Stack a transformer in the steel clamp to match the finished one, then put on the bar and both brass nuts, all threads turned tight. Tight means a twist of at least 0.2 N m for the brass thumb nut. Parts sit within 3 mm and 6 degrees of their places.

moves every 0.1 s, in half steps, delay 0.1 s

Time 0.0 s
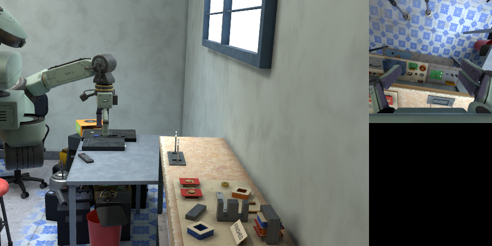C513 R428597620500600500474500597120e346569639

hold
B504499500
B515496500
B529491500
B542487500
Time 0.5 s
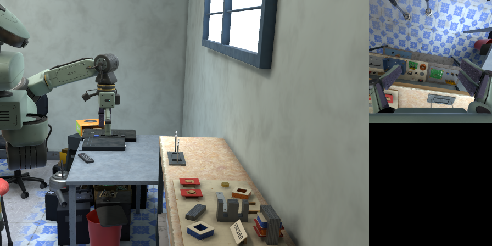C513 R434597620500600500474500597120e353569639

B550485500
B554484500
B553485500
B548486500
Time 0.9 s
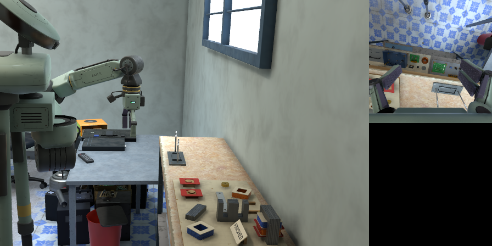C513 R462598619500600500474500597120e377569638

B538489500
B526492500
B512496500
hold
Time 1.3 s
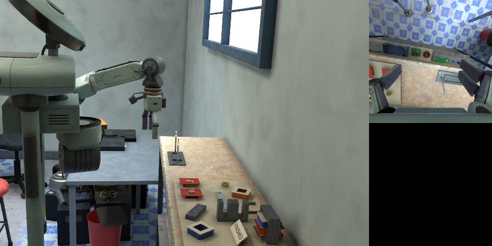C513 R472597619500600500474500597120e390569638

hold
hold
hold
hold
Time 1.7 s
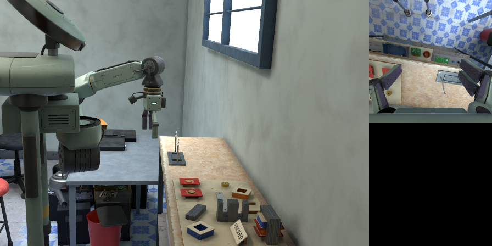C513 R471597619500600500474500597120e389569638

R507500489500500500460e501480492
R518498473500502500460e511468491
R532496451500502500460
R544496431500504500460e561476509
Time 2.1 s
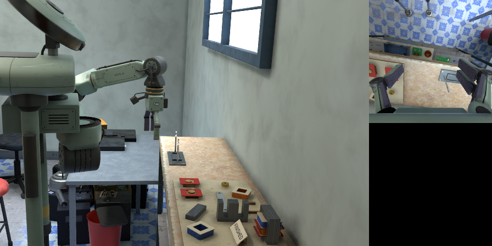C513 R477597611500600500475500597102e393564637

R553496420500504500460e589492522
R557496415500504500460e601496521
R557496415498506500460e607496513
R558496413498506500464e610492503
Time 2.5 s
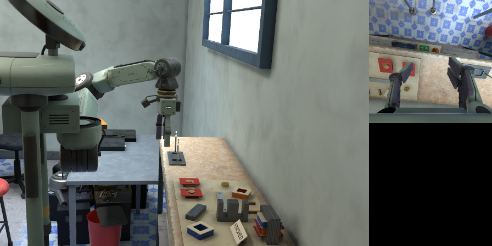C513 R488596594499600500479500598071e415561640

R555496414500506498500e599478488
R556496412500506498500e594472478
R558494413498506498500e606490477
R557496415498506500500e611498473
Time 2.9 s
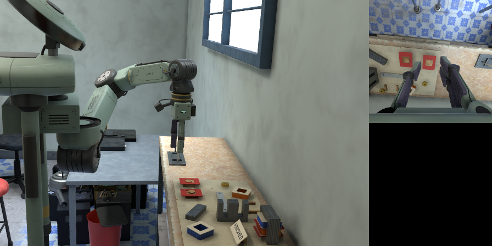C513 R500595575500600501483499599044e438557636

R557496415498506500500e615506468
R557494415500506498500e604500457
R557496415500506498500e601504448
R558496411498506498500e601510442
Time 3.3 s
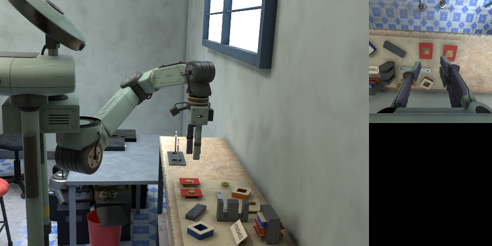C513 R514594553499600501489499599044e462557626

R560496413498506498500
R557498415500506498500
R557504415500506498500
R557512417498506498500
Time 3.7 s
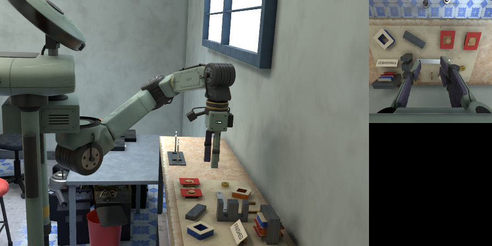C513 R525594536500600501493499600044e480557610

R550522426e564524437
R544534435498504498500e559536447
R532544457
R520546474500502500500
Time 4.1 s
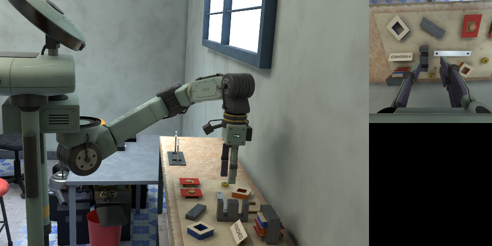C513 R535602521500600500495500600044e492562598

R511538487500502500500
R504528496
R500514500498502498500
R500506502
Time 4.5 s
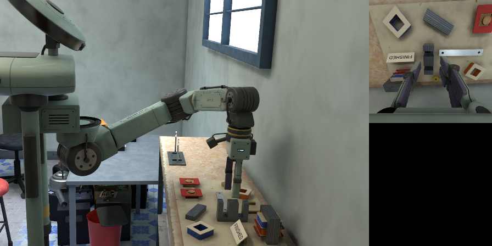C513 R536607520500600500497500600044e494566598

hold
R502502500
hold
R500500500
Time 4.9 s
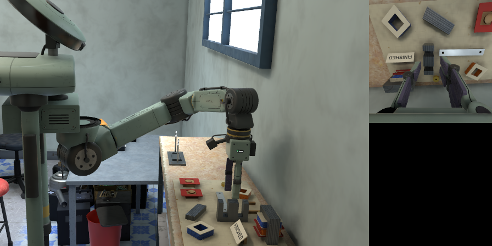C513 R536607520500600500497500600044e494566598

hold
hold
hold
R498500502
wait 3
R500490498500500500493
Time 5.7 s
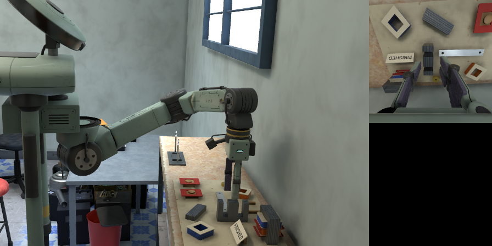C513 R536607520500600500497500600044e494566598

R500480496
R499486492
R499498492
R500510496
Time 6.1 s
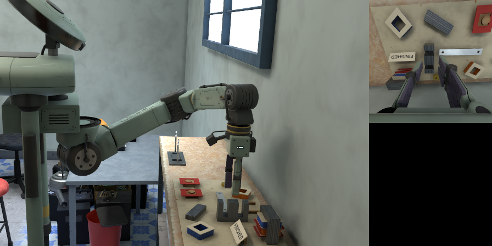C513 R536605519500600500497500600037e494565597

R500514498
R500512500
R500508500
hold
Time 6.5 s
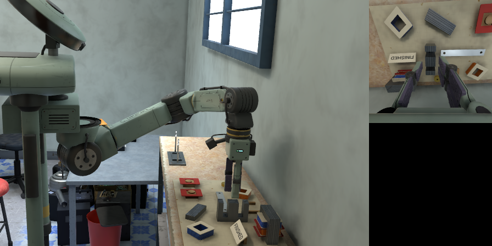C513 R536607519500600500497500600037e495566597

hold
hold
R500512500e498498502
R500526500
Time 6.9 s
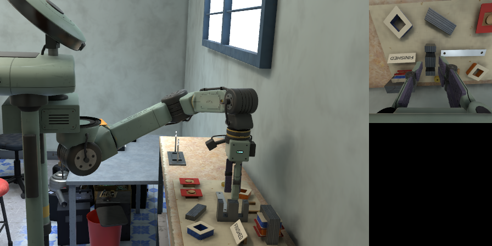C513 R536609519500600500497500600037e495566597

R500536500
R500540498
R502532500
R502520500
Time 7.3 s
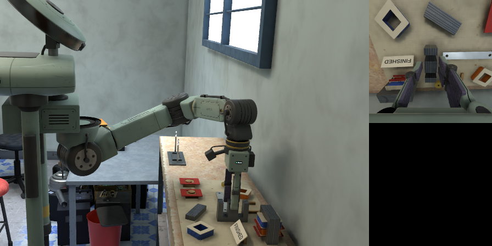C513 R536616519500600500497500600037e496570598

R500508500
hold
hold
R500500500500500500481
hold
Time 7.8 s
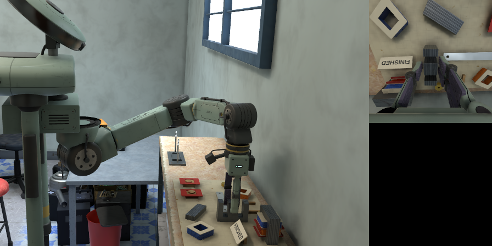C513 R536617519500600500497500600036e496570599

hold
hold
hold
hold
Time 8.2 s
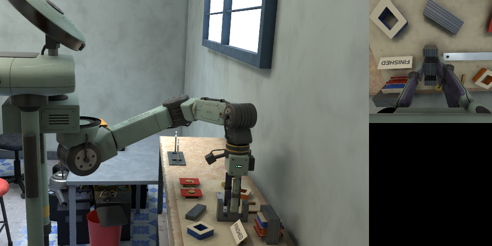C513 R536617519500600500497500600028e496570599

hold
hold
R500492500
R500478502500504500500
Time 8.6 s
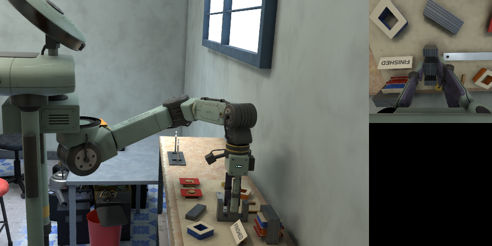C513 R536617519500600500497500600028e496570599

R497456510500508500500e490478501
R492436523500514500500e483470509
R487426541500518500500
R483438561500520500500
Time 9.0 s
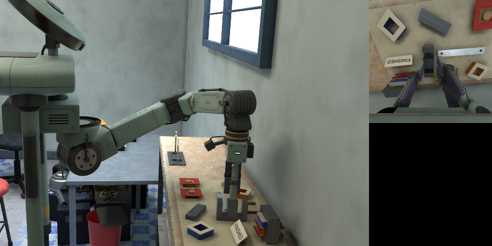C513 R534605524500600500507500600028e492565601

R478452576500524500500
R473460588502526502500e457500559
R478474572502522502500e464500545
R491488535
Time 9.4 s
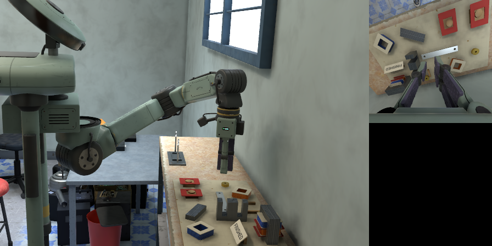C513 R529596541501600500524500597018e484565613

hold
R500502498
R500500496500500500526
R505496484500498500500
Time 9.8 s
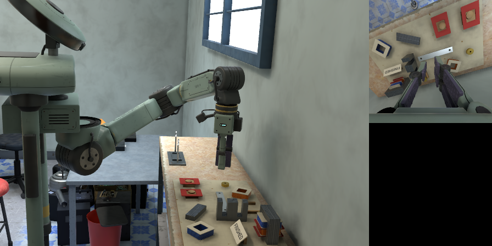C513 R529595541500600500525500597018e484565613

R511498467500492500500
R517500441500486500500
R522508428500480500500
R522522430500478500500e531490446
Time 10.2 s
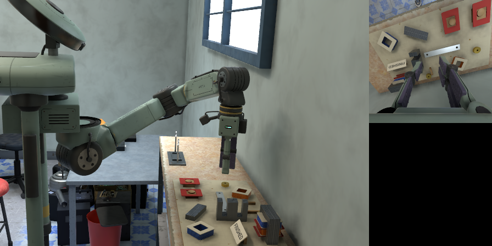C513 R533596530500600500516500599044e489563604

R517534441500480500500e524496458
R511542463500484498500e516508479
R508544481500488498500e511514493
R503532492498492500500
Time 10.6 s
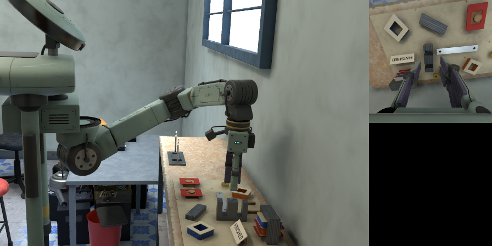C513 R536604521500600501503499600044e494564598

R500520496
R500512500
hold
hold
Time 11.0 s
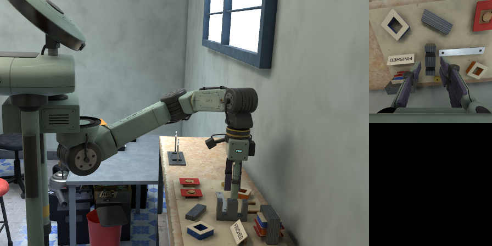C513 R535607520500600500501500600044e494566598

R500500500
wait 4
R502500500
hold
hold
hold
R500514500
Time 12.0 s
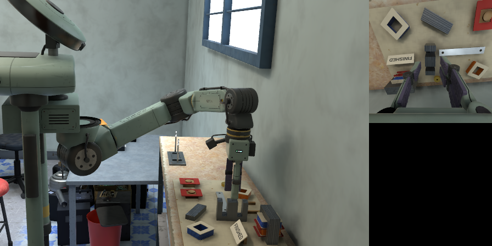C513 R536607520500600500501500600044e494566598

R500528500
R500536500
R500538498
R500532498e502508502
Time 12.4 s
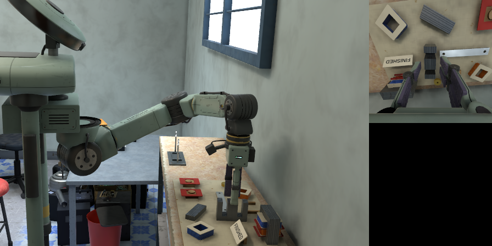C513 R536614520500600500501500600044e495570599

R500520500
hold
R500502500
R500500500500500500474
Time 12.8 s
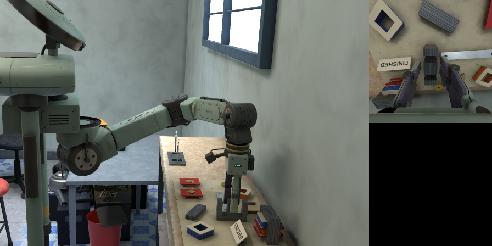C513 R536617520500600500501500600044e495570600

R500500500
hold
hold
hold
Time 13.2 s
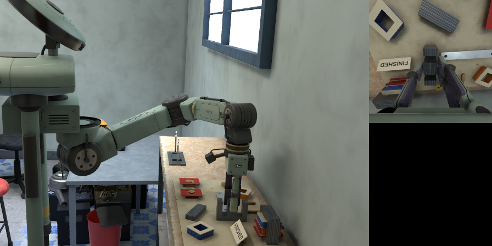C513 R536617520500600500501500600028e495570600

hold
hold
hold
R500498500
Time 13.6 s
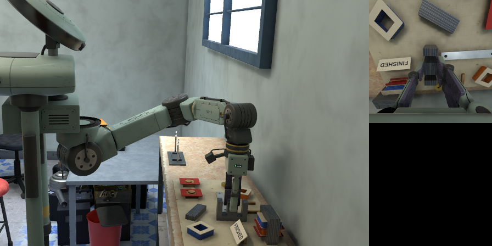C513 R536617520500600500501500600028e495570600

R500486502500502500500
R498470504500506500500
R495446516500510500500
R492426529500514500500
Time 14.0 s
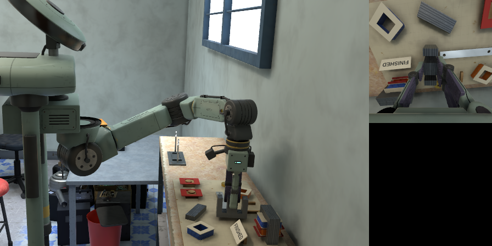C513 R535612522500600500506500600028e494568600

R486426549500520500500e471476530
R478436566500522500500e464482543
R475448580500524500500e457492555
R472458590500526500500e453502560
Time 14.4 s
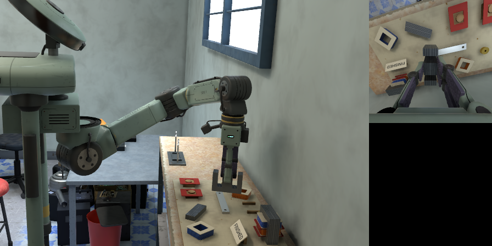C513 R531598535500600500522500598028e487565609

R470466598502528500500e450512566
R470472600502528500500e438500563
R470478600500530500500e427492562
R470482600500530502500e421490558
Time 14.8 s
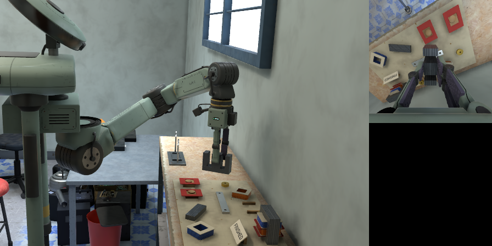C513 R525593557500600500543500590028e473566623

R470482600500530502500e421492552
R469484602502532500500e418492545
R470484600502532500500e420496539
R470482600500532500500e419494533
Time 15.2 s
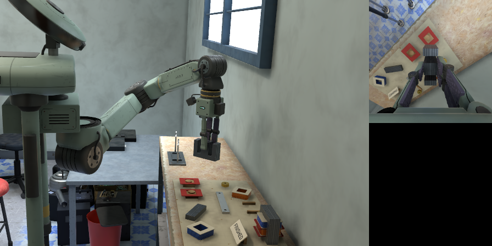C513 R518590579500600500563500578028e455565634

R469482602500532500500e417492529
R469482602502532500500e418486519
R469482602502532500500e426494516
R470484598500530500500e433496512
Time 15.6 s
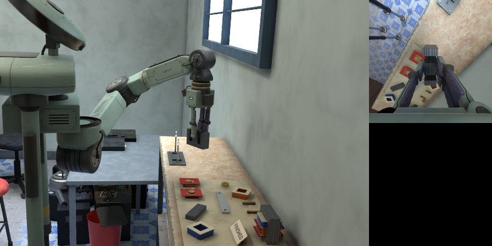C513 R511587604500600500582500558028e438563639

R469484602500530500500e437498511
R467482602502532500500e440490503
R469484602502530500500e448494502
R469484602502530500500e450486496
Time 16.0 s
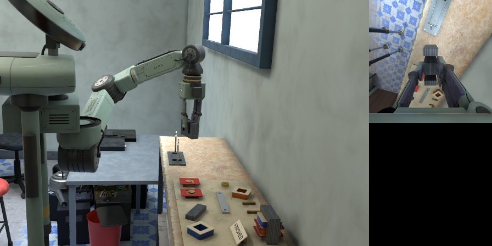C513 R505584624500600500591500540028e425563641

R470490600500528500500e458496498
R470496596500526500500e468502501
R472510592502524500500e468500499
R475522580502522500500e474508502
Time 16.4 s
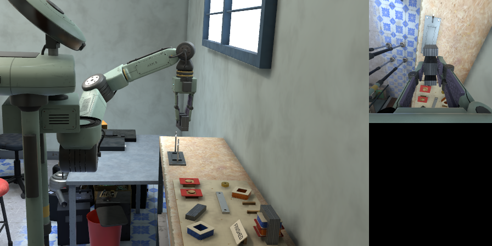C513 R497586648500600500598500519028e416563641

R483538561502520500500e479524508
R491552539500516500500e477518506
R494568520500510500500e474510502
R498576506e476518504
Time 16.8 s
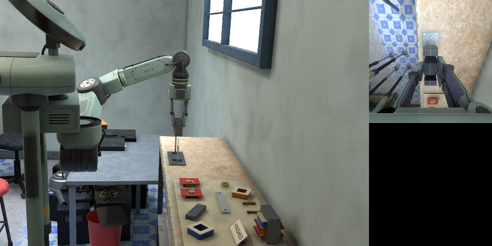C513 R495597655500600500600500510028e411567642

R500574500500502500500e483530509
R500558498e489530509
R500538498e494518505
R500522498
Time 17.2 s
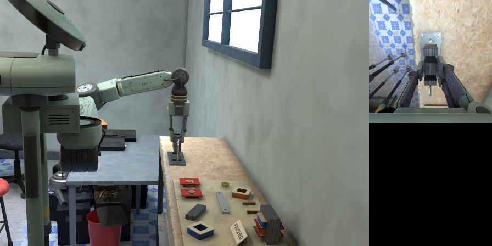C513 R495611655500600500600500509028e408573644

R500510498
R500502500
hold
hold
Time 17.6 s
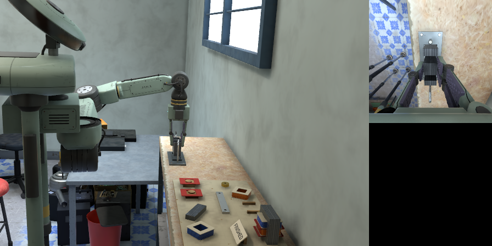C513 R495613655500600500600500509028e408574644

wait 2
R498496498
R498498496
R501498494
R501498492
R499500492
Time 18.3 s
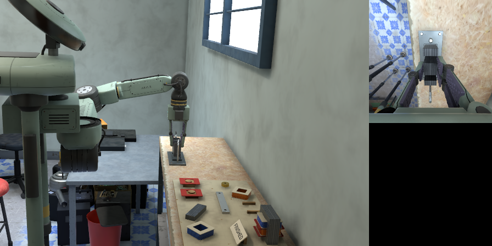C513 R495614654500600500600500509028e408574644

R498500496500502500500
R500500498
R500500500
R500502500
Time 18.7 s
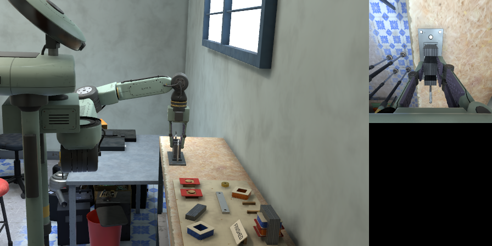C513 R495615654500600500600500508028e408575644

R498500500
R498500500
R500500500
R500502500
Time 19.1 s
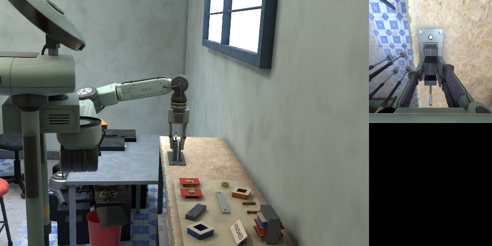C513 R495617654500600500600500508028e407576645

R500500498
R500500498
R500500500
R500502500
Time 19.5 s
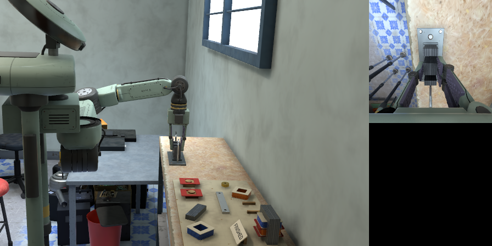C513 R495618654500600500600500508028e407576645

R500504500
R500496500
hold
hold
hold
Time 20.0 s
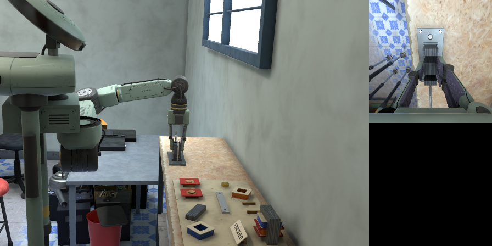C513 R495618654500600500600500508028e408576645

hold
hold
R498500500500500500516
hold
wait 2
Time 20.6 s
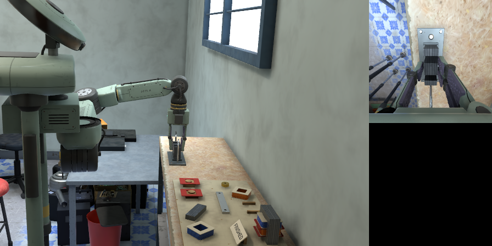C513 R495617654500600500600500508040e407576645

hold
hold
R500498500
R500486500
R500468498500500500538
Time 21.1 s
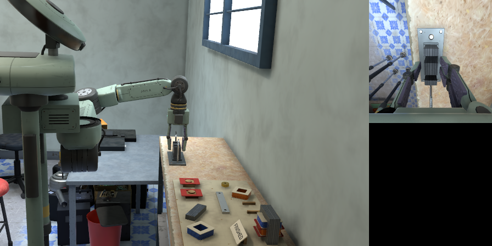C513 R495616654500600500600500508044e408576645

R501446494
R503432488e511462489
R506430472e513458487
R508440454e513464489
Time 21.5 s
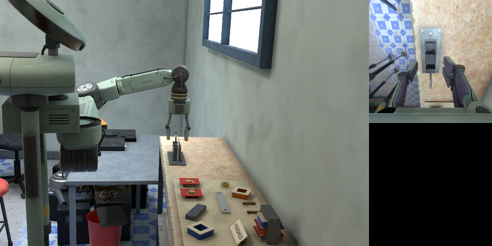C513 R496603651500600500600500508067e410569643

R512454433e513468489
R513466417e515472489
R516480405
R519490397
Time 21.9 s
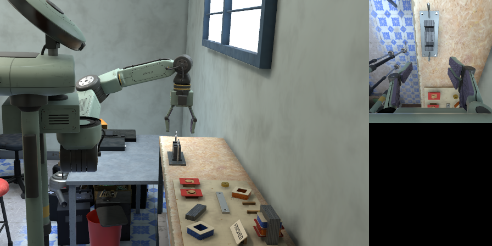C513 R499595630500600501600500508082e413563641

R519500395
R517508391e540500501
R517514393
R519520397498498500500
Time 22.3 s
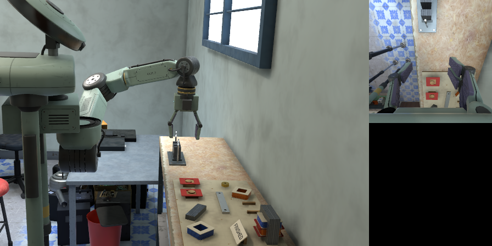C513 R502596609500600501600500508082e422562640

R519530399e545486492
R516538405e547490492
R513548417e558524505
R512556431e557536509
